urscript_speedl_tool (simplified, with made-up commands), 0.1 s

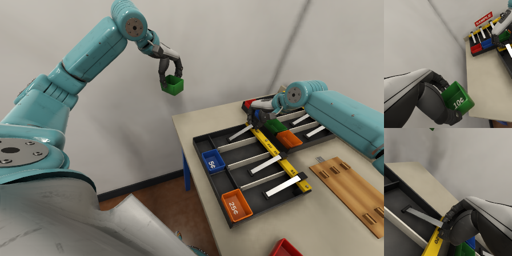R 248 408 412, 2 100 -2, -31 3 95, 14, tips 15 31 124, 22 60 125, 4 61 125. L -76 269 500, 0 100 0, -59 0 -81, 54, tips 15 -12 124, 21 -80 126, 4 -81 125. Base. Camera 485, 0 72 69, 100 0 0

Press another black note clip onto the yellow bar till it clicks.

right: speedl(in_tool([-0.002, -0.003, -0.039, 0.00, 0.00, 0.00]), a=5)
right: rq_move(255)
right: set_thumb([0.000, 0.000, 0.000])
right: set_index([0.000, 0.000, 0.000])
right: set_middle([0.000, 0.000, 0.000])
left: speedl(in_tool([0.000, 0.000, 0.000, 0.00, 0.00, 0.00]), a=5)
left: rq_move(152)
left: set_thumb([0.014, 0.001, 0.000])
left: set_index([0.000, 0.000, 0.000])
left: set_middle([0.000, 0.000, 0.000])
set_base([0.000, 0.000, 0.00])
